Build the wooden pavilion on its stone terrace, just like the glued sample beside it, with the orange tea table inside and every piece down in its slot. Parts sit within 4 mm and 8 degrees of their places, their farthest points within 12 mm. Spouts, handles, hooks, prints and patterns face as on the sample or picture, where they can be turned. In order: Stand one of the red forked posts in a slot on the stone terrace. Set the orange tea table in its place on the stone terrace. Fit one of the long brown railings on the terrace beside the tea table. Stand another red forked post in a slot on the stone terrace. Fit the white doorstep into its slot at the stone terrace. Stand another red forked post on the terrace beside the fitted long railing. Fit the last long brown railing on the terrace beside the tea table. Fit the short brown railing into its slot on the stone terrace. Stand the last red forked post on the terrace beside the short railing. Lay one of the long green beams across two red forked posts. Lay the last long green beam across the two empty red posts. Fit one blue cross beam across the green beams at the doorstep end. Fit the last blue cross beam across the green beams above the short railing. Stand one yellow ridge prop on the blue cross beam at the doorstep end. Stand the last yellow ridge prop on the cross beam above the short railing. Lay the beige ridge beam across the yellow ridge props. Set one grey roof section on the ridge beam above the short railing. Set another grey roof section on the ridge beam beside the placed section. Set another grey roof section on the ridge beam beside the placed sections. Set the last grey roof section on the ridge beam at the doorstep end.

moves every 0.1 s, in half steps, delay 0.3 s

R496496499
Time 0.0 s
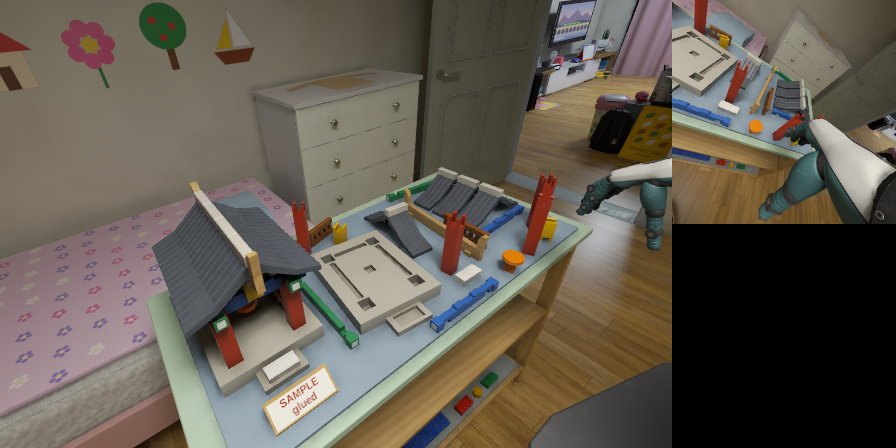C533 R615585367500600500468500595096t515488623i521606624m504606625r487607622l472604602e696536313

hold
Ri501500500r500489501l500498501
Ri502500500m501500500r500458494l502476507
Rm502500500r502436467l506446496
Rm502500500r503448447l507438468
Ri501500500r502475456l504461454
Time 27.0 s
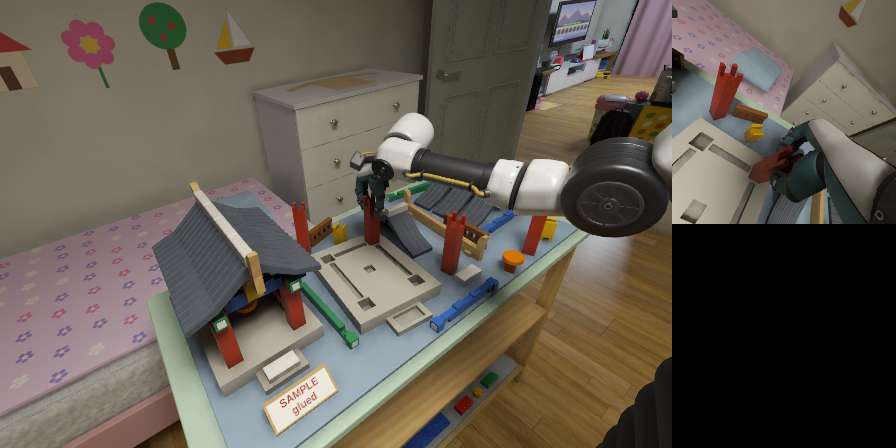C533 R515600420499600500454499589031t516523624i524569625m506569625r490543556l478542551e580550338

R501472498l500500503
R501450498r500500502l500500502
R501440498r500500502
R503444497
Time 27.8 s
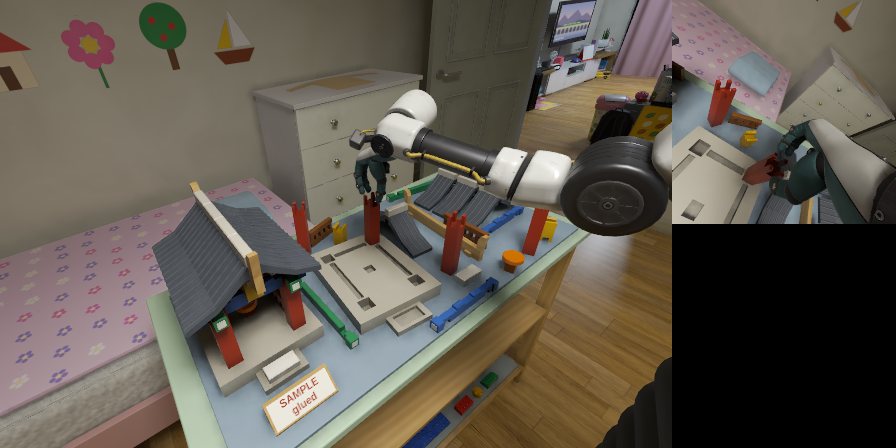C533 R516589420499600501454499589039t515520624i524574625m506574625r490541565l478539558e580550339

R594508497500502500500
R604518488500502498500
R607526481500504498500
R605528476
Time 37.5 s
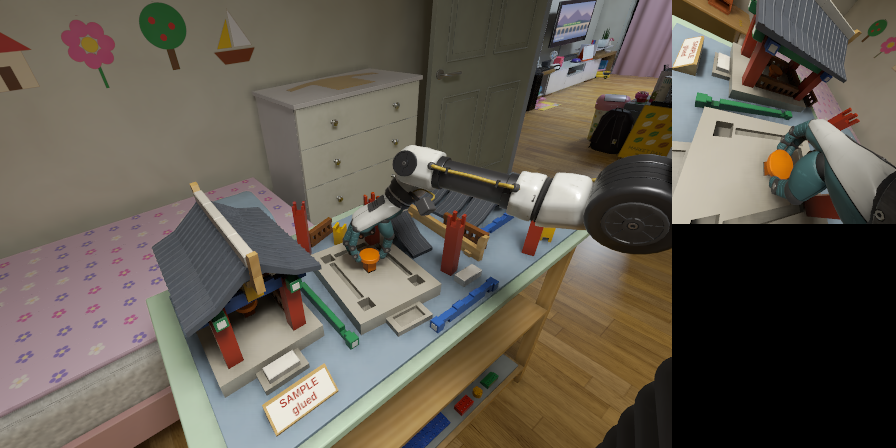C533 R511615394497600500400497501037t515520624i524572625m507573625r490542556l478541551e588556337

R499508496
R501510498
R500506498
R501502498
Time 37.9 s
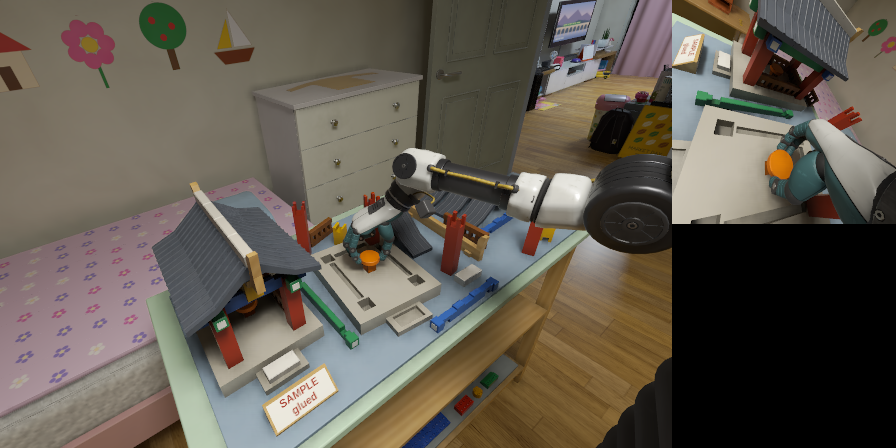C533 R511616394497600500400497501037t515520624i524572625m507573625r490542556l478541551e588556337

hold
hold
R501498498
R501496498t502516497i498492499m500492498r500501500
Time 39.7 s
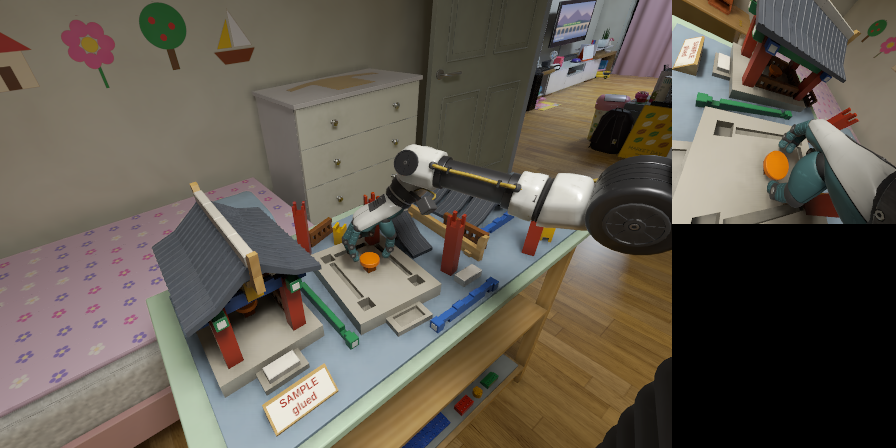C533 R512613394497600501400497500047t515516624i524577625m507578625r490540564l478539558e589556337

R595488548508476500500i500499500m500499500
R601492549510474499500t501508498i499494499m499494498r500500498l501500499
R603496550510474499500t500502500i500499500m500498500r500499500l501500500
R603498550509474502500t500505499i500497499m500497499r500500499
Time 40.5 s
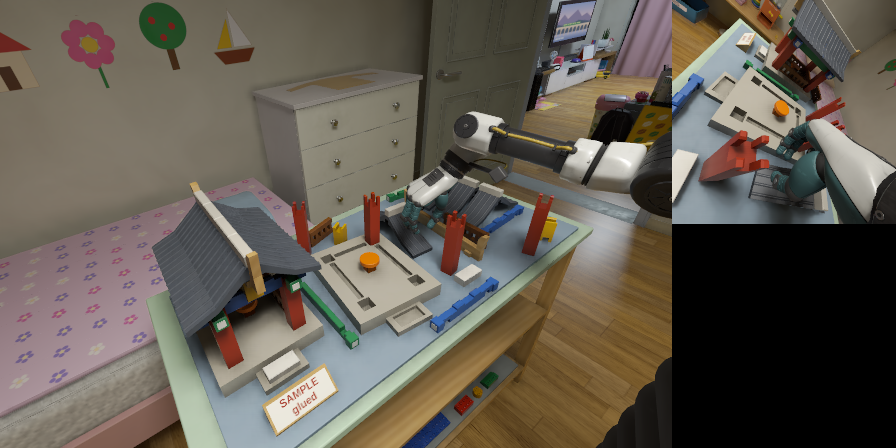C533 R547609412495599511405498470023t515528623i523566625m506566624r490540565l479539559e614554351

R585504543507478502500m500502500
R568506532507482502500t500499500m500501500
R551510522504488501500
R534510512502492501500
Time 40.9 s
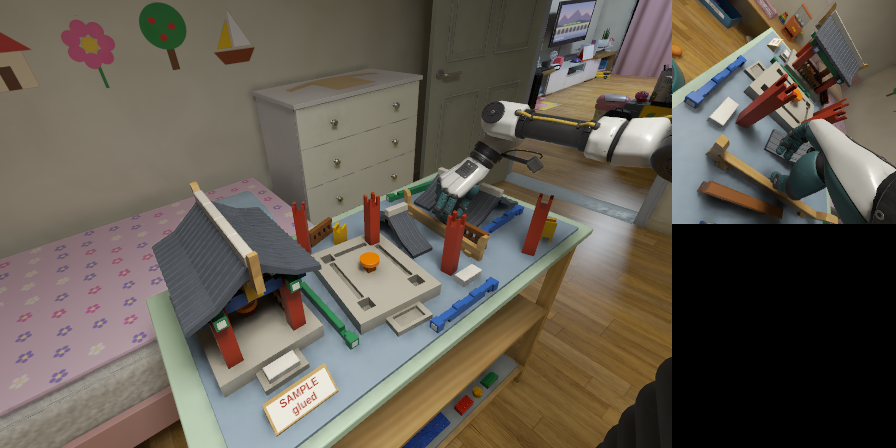C533 R567611423491598516412500453026t515526624i524567625m506567625r490540566l479539559e625547358

R518506506502496500500
hold
R499496496
hold
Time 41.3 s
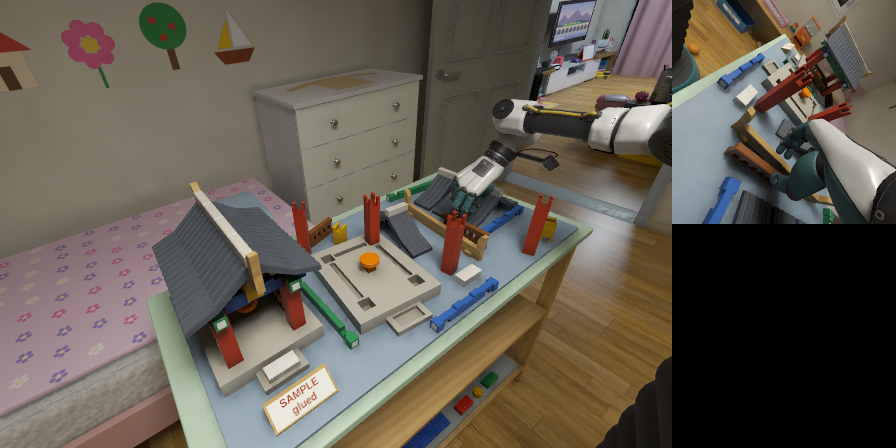C533 R576613427488598518416499446027t515526624i524568626m506568625r490540566l479539559e626543363

hold
R500514498
R500532498500500502500
R499536496
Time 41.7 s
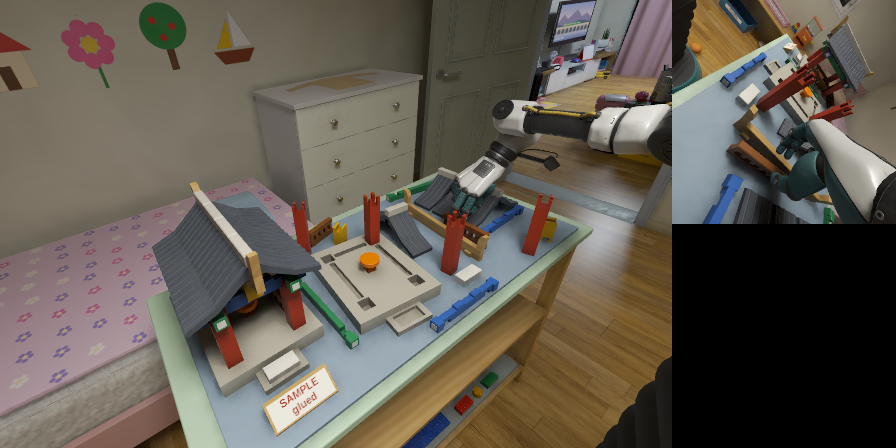C533 R576613428488598518416500446027t515526624i524568626m506568625r490540566l479539559e626543363

R499526496
R499512496
hold
hold
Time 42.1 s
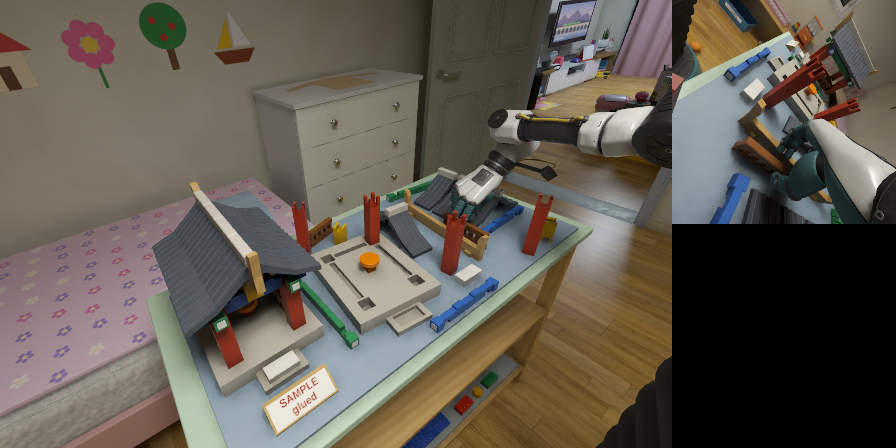C533 R576620428487598518416499446027t515526624i524568626m506568625r490540566l479539559e621542364

Rt500505500i500495500m500495500
hold
Rt500505500i500494500m500495500
Rt500504500i500494500m500495500
Rt500504500i500494500m500495500
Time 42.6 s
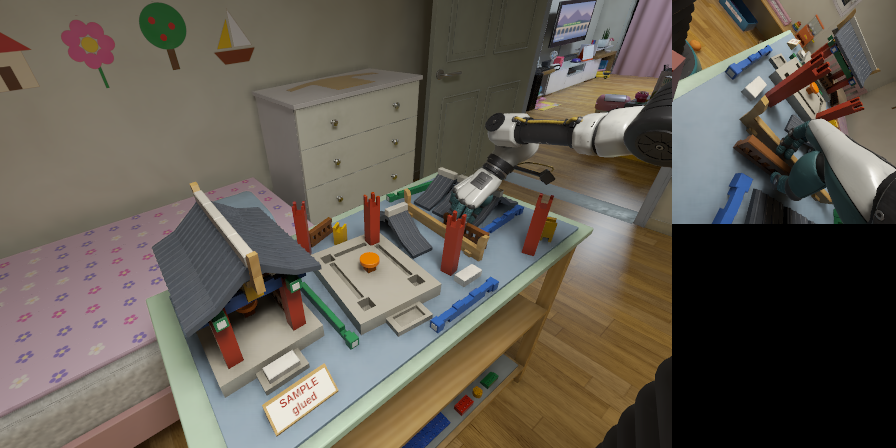C533 R576621428488597519416500446025t515526624i524567626m506567625r490540566l479539559e618541364

Rt500504500i500494500m500495500
Rt500504500i500494500m500495500
Rt500501500i500498500m500499500
Rt501509497i499495498m500497498r500500499
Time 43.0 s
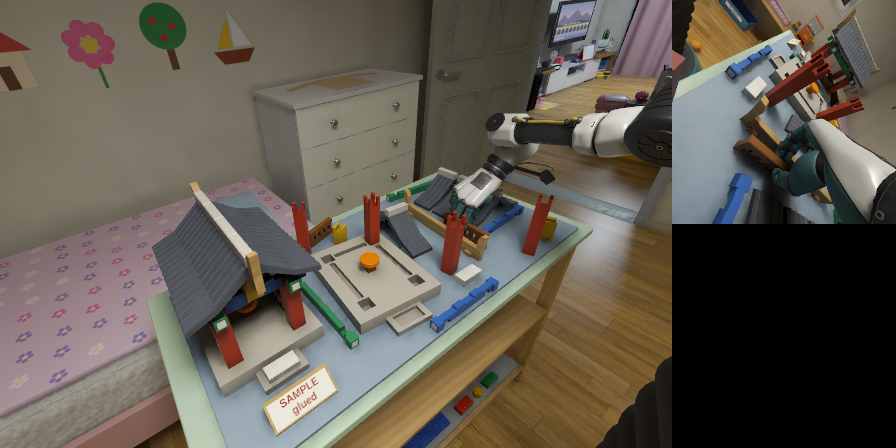C533 R576621428488597518416500446012t515532624i524559626m506560625r490540566l479539559e618541364

Rt502518493i498492496m499494496r500500497l500500497
Rt502523491i498489495m499491495
R499490496t502521492r500500497
R499484494i497488496m500490496r500500497l501500498
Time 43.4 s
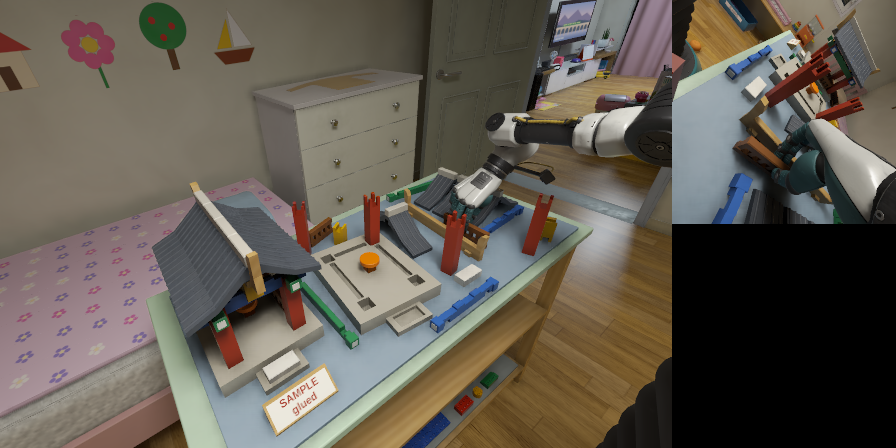C533 R576621428488597518416500446010t515532625i524557626m506558626r490540566l479539559e618541364

R501476496l501501498
R503470495r500500497l501501498
R503466497i498488495m499490495r500500497l500500498
R501468496
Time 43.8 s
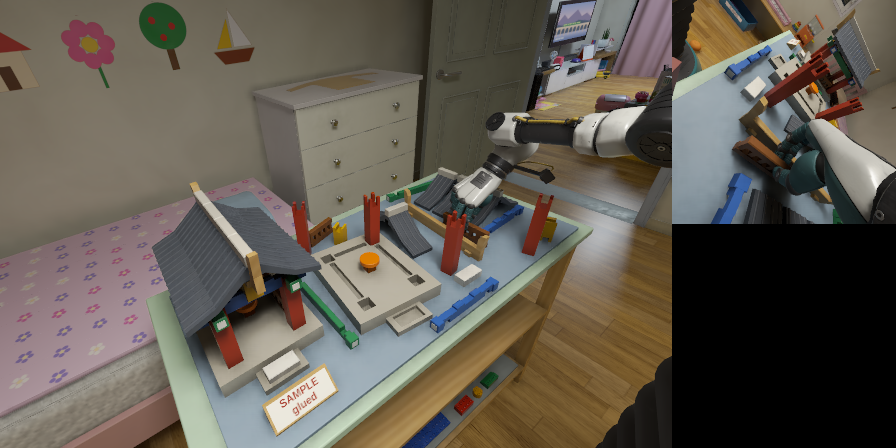C533 R576620428488597518416500446007t515535624i524557626m506557625r490540562l479539556e619541364

R499478496r500501497l500500498
R499488496
hold
Rr499501499l500501499
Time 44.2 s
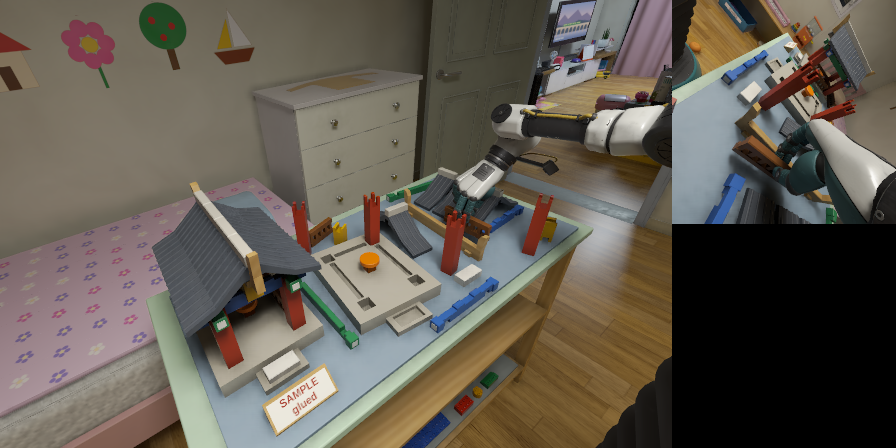C533 R576615428488597519416500446007t515534624i524556626m507557625r490540559l479540553e625542363

hold
R495486497
R484470496502502500500r500502499l500501499
R465456490502504500500
R442450484500504500500
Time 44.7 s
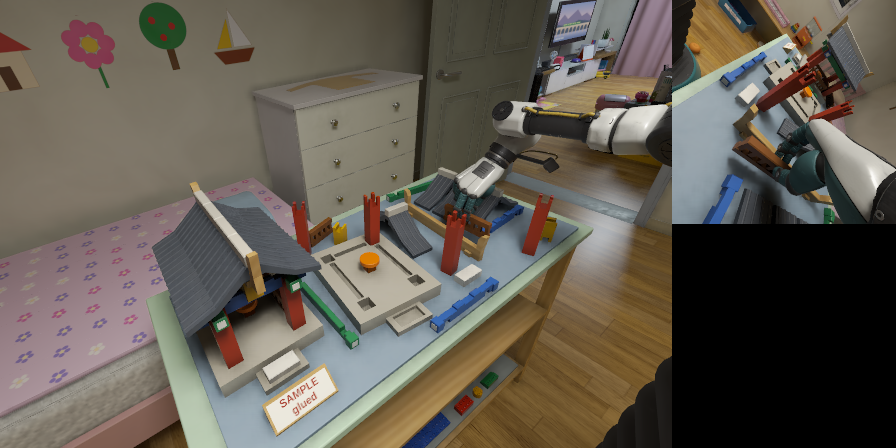C533 R576614428488597518416500446007t515534624i524556626m507557625r490541557l479541552e625543363

R422454476499506502500
R409460473499506502500
R403470467498506500500
R401478461498504500500
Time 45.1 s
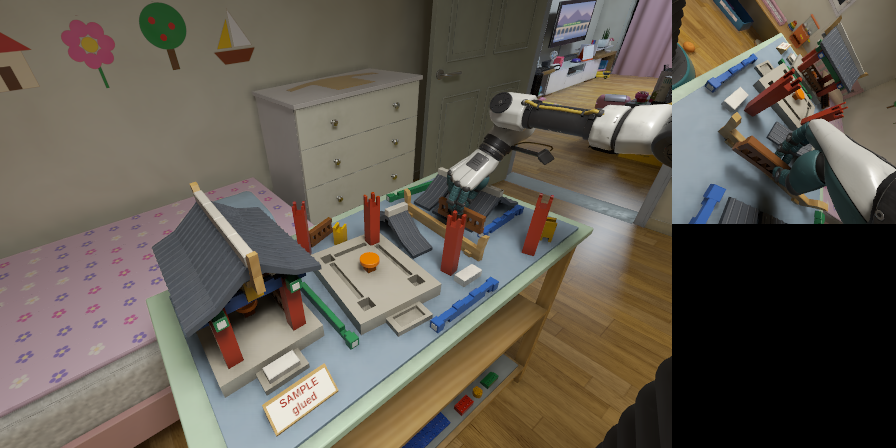C533 R570607426488597519415500448007t515534624i524556626m507557625r490543556l478542551e626544362

R411492450498504500500
R419502440496504501500
R430514433496504501500
R437522431496504501500
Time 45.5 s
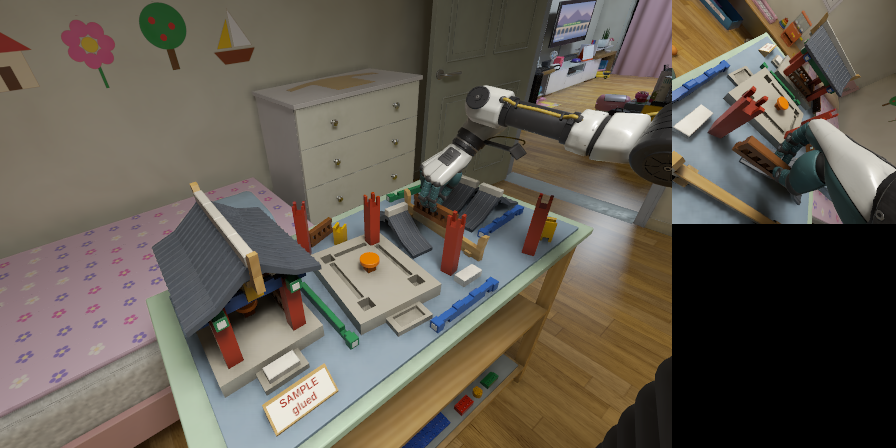C533 R551601421488598518413499451007t515534624i524556626m507557625r490543556l478542551e616547359

R443526438496504501500
R447526454
R456522472498502500500
R467518484
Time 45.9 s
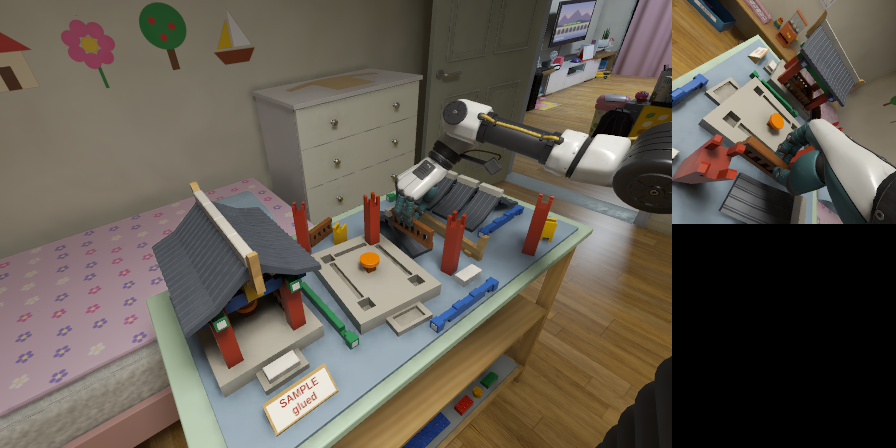C533 R535604408488598516412497453007t515534624i524556626m507557625r490543556l478542551e608553351

R481510490
R492502494500500500500
R500498498
hold
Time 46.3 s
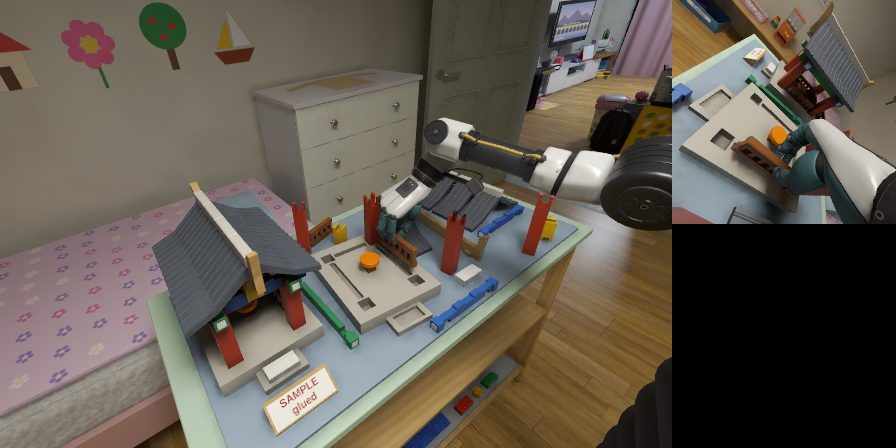C533 R526610402489598514411496455007t515534624i524556626m507557625r490543556l478542551e600554346

hold
hold
R500500498500502500500t503521492
R500504498498502500500
R501508496
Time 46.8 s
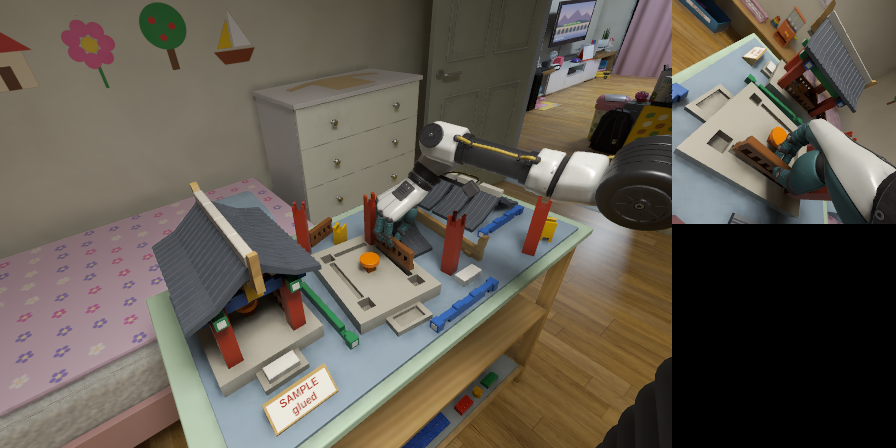C533 R525611401489598514411496455007t515534624i524556626m507557625r490543556l478542551e598554346

R501506498
R500504498
R498500500
R498500500502500501500
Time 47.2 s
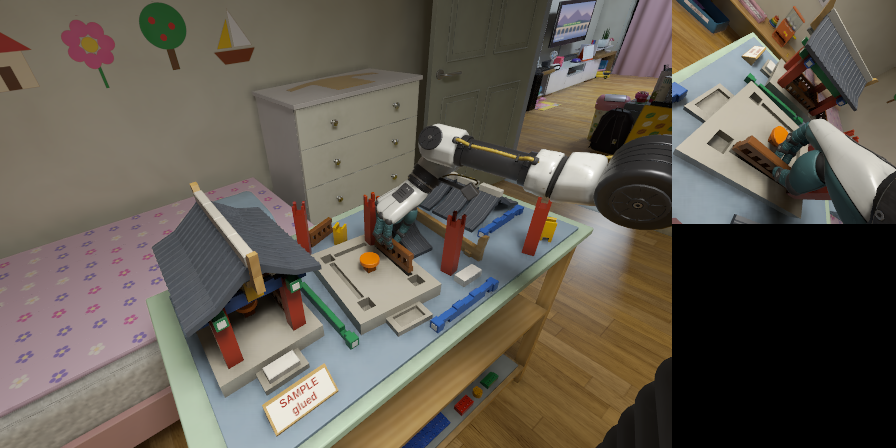C533 R525612401489598513410495456007t515534624i524556626m507557625r490543556l478542551e598554346

R501502496507500502500
R502506493507500502500
R502508493505500503500
R503508495
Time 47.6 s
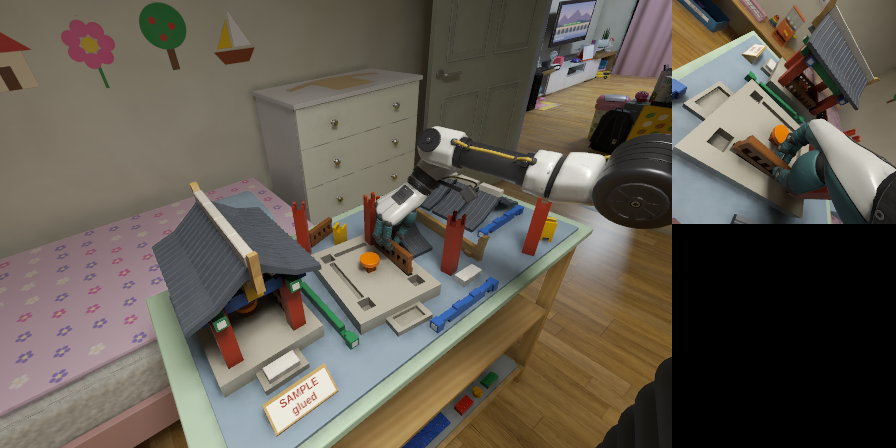C533 R524614402488598514410495456007t515534624i524556626m507557625r490543556l478542551e597553346

R503508495502500501500
R501504496
hold
R501500496502500500500
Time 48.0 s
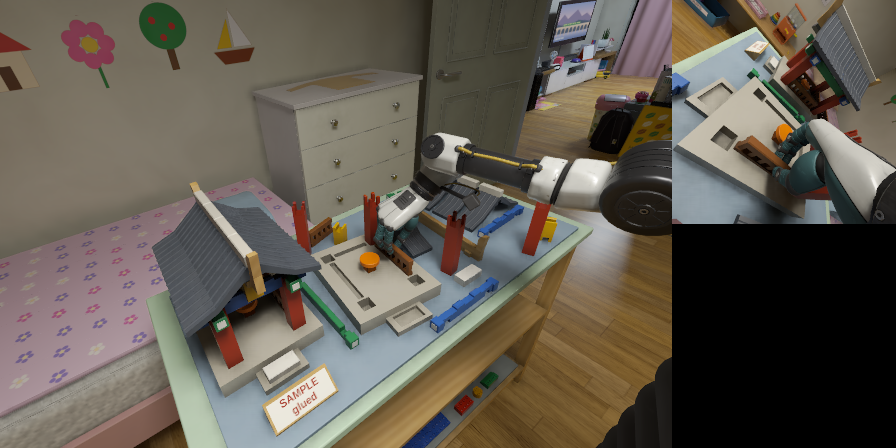C533 R525616401486598517410495456007t515534624i524556626m507557625r490543556l478542551e599555344

hold
hold
R501498498
R501496498t503516495i498492497m499493497
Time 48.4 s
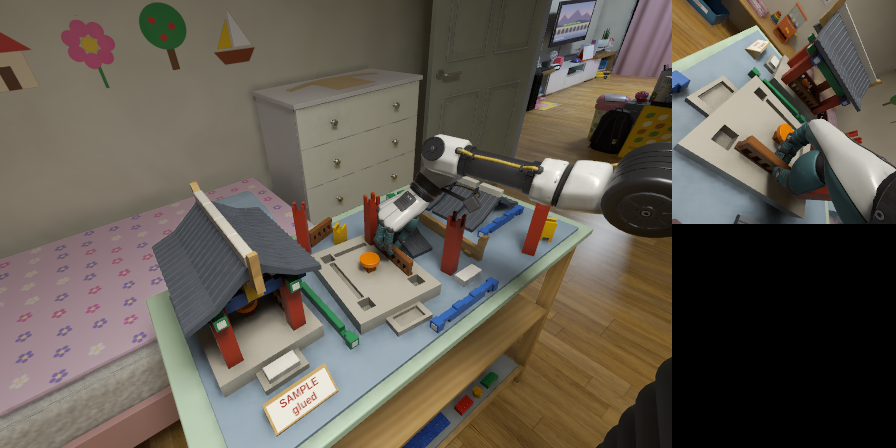C533 R525616401486597518410496456007t515534624i524556626m507557625r490543556l478542551e599556344

Rt501505499i499497499m500497499
Rt500499500i500501500m500501500
Rt500497500i500503500m500503500
Rt500495500i500505500m500505500
Rt500493500i500510500m500509500r500498504l500498504
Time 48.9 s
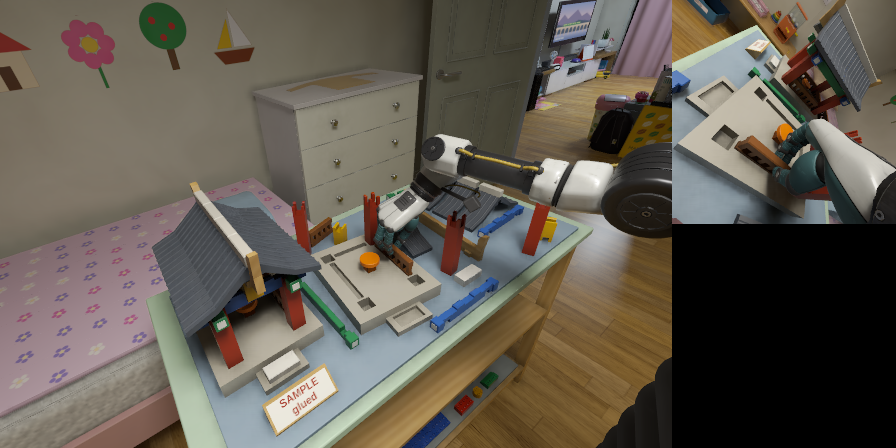C533 R525616401486597518410496456008t515534624i523557626m507557625r490543556l478542551e599556344

Rt500496500i500508500m500507500r500499503l500499503
Ri500504500m500504500r500498507l501498506
Rr500500504
Rr500500504l500500503
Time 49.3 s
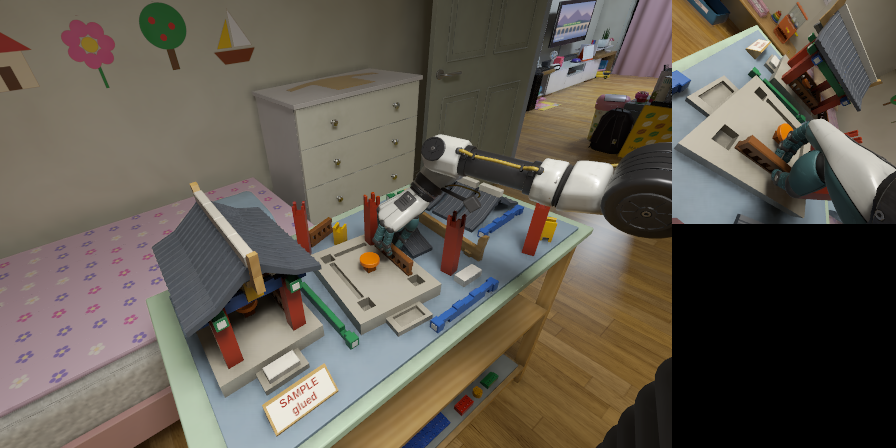C533 R525616401486597518410496456019t515529624i524562626m507563625r490543557l478541551e599556344

R501492496r500500502l500500502
R501476496r500500502l500500502
R503458497t500495500i500506500m500506500l501499502
R518442498498496499500t500492500i500509500m500509500r500500502
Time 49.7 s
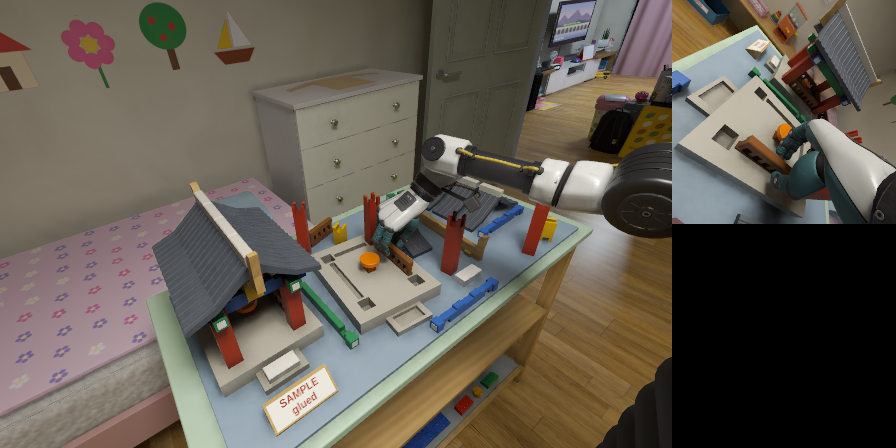C533 R525616401486597518410496456025t515527624i524566626m507567625r490541563l479540557e599556344

R536434495493490496500r500499501
R558426494490484492500r500499501
R572422492489480488500t500498500
R582420492486476487500
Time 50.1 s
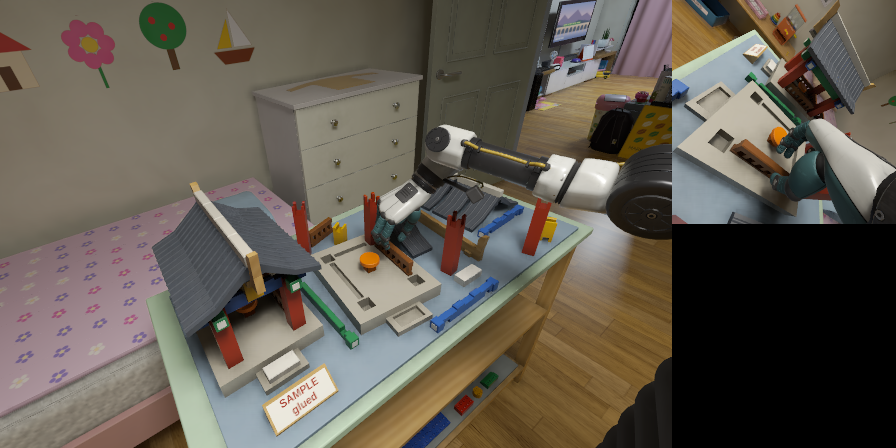C533 R526609401486597518411496455033t515523624i524571626m507571625r490541565l479539559e602556344

R584424491486476485500
R581444488486478487500
R573462486489482488500
R557484488492486492500
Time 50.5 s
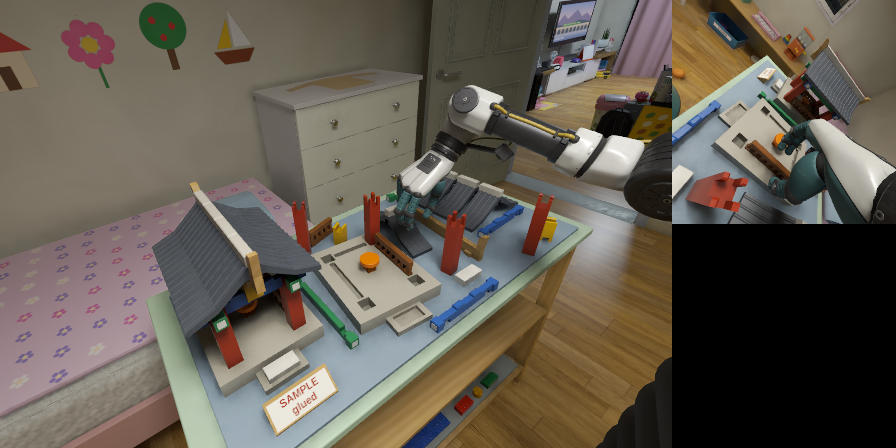C533 R540594399491599509417498444042t515519624i524575626m507576625r490540566l479539559e613553351

R541496490494490493500
R521502493
hold
hold
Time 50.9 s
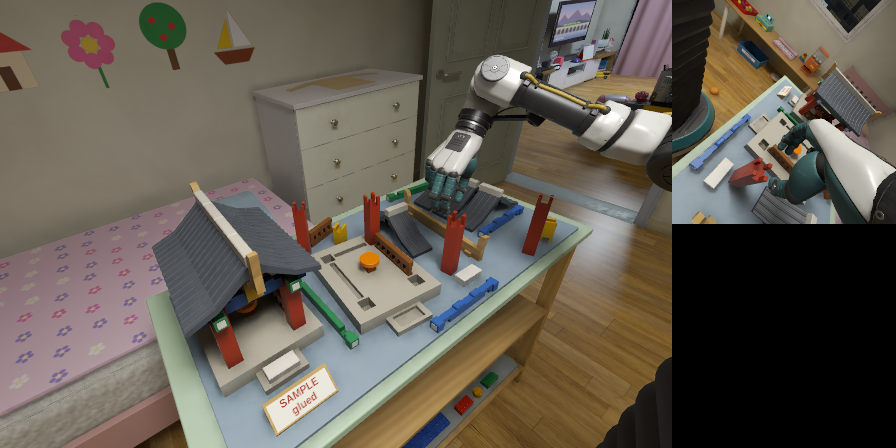C533 R555587397498600501425500434042t515519624i524575626m507576625r490540566l479539559e624549357

R500496498
hold
R500506498
R500526500500498500500
R500546500
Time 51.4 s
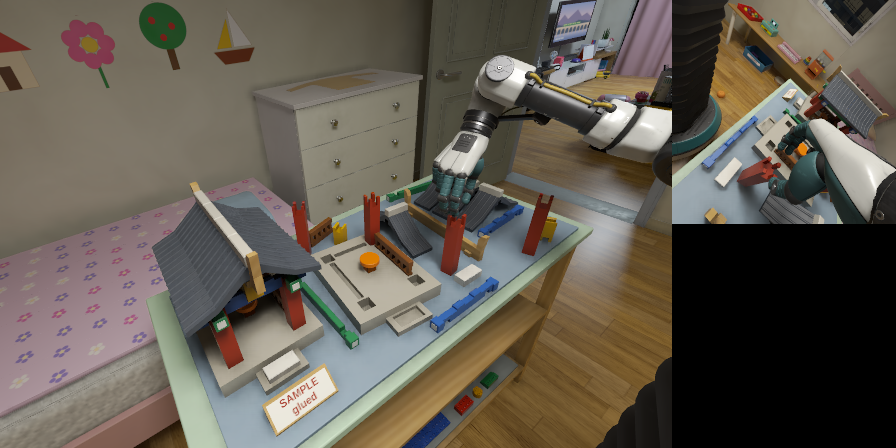C533 R557587396500600500427500432042t515519624i524575626m507576625r490540566l479539559e625549357

R500558498
R500556498
R499544496
R501524498
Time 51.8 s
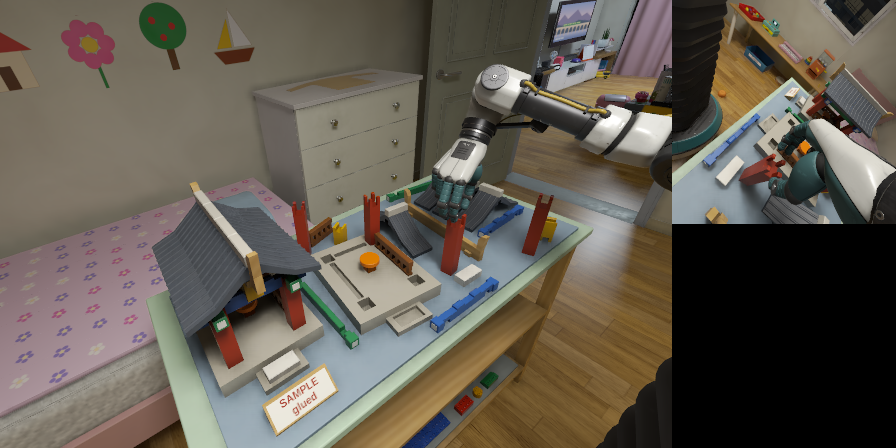C533 R557592397500600499427499431042t515519624i524575626m507576625r490540566l479539559e624550356

hold
hold
hold
Rt500505500i500494500m500495500
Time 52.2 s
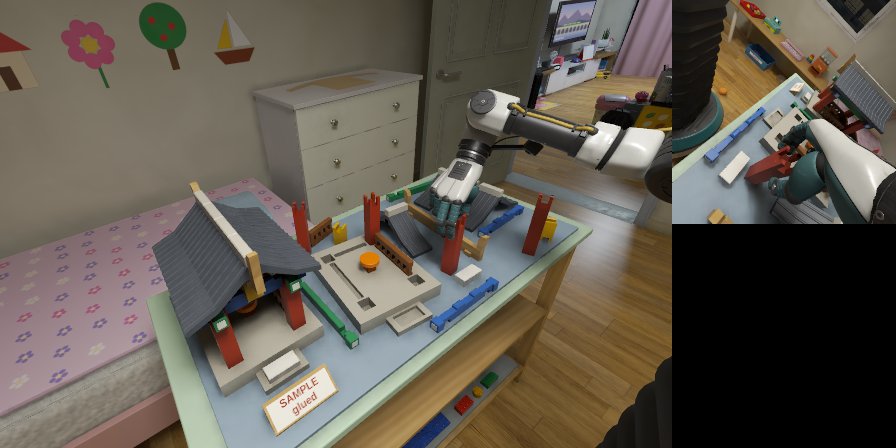C533 R557602397500600499427499431042t515519624i524575626m507576625r490540566l479539559e621552353

hold
Rt500505500i500494500m500495500
Rt500504500i500493500m500495500
Rt500504500i500494500m500495500
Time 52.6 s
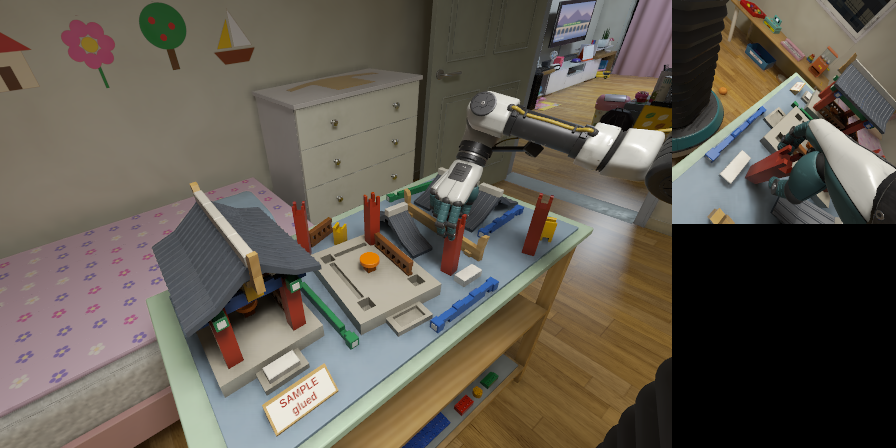C533 R558602397500600500427500431037t515521624i524572626m507573625r490540566l479539559e621552353

Rt500504500i500493500m500495500
Rt500499500i500498499m500495500
Rt500499500m500495500
Rt501506499i500495499m499498499
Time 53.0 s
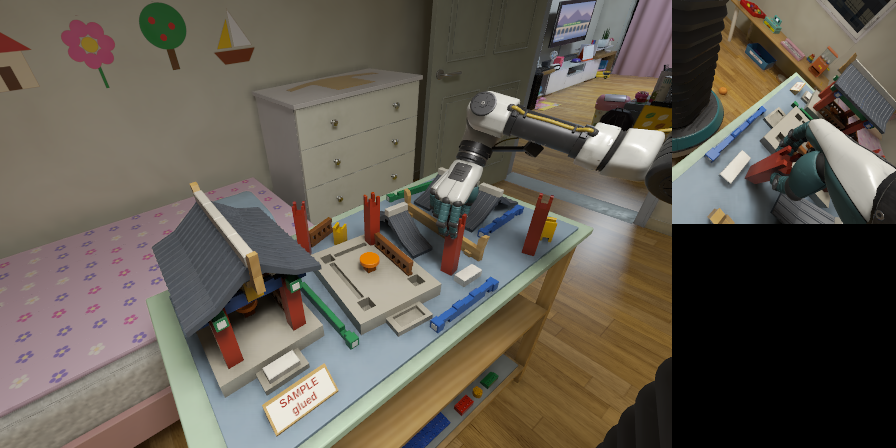C533 R558602397500600500427500431026t515525625i524565626m507567625r490540566l479539559e621552353

Rt501517496i499492498m499497498r500500498l500501498
Rt502524493i498488497m499494497r500500497l501500497
Rt502524493i498488496m500491496
R499494496i498487496r500500497l501500497
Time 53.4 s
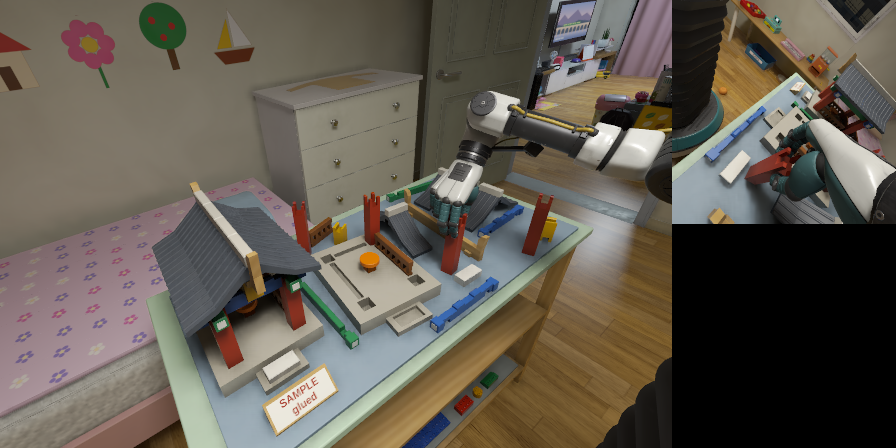C533 R558602397500600500427500431025t515524625i524563626m506564625r490540566l479539559e621552353

R499490496r500500497
R500482498l500500498
R500474498r500500497l500500498
R500470498
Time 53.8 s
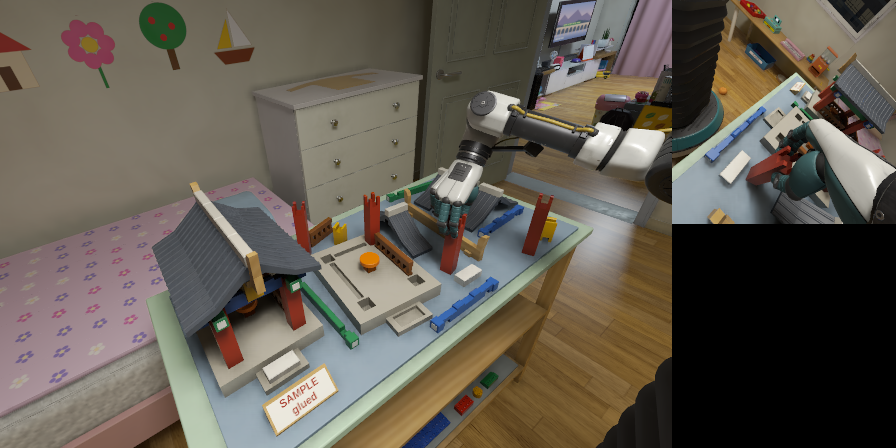C533 R557602396500600500427500431022t514527624i524563626m507565625r490540562l479539556e621552353

R501468496r500501497l500501498
R501472498
hold
Rr499501498l500501499
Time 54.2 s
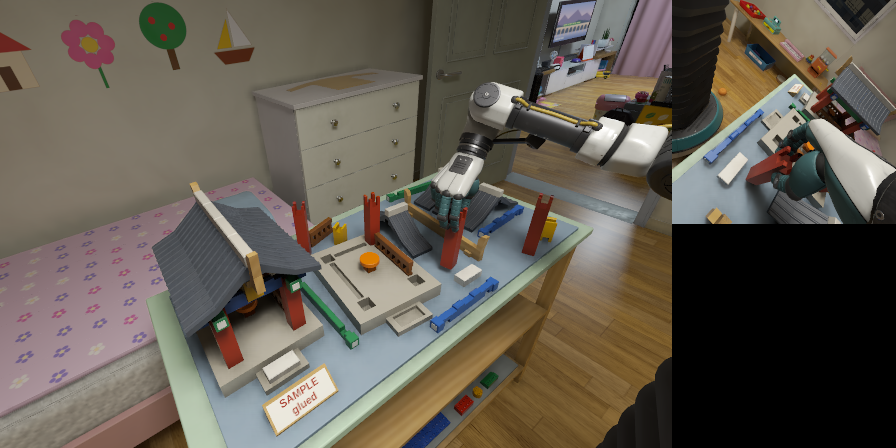C533 R557598397500600500427500431022t514526624i524563626m507565625r490540559l479539553e622551354

hold
hold
R483486484500504498500t504522494i498487496r500502499l500501499
R465476468500508498500
R444470448500512498500
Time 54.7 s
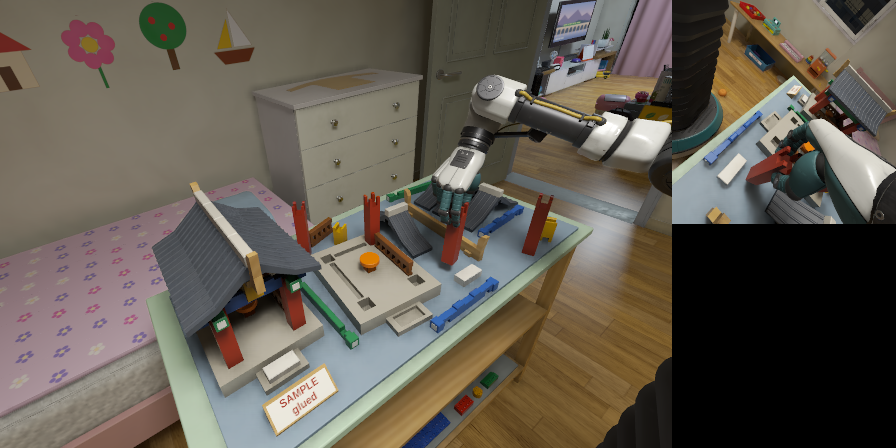C533 R558595397500600500427500431022t514526624i524563626m507565625r490541557l478541552e623551355

R431468437498514499500
R419470432498516499500
R411474434498518499500
R404482438500518500500
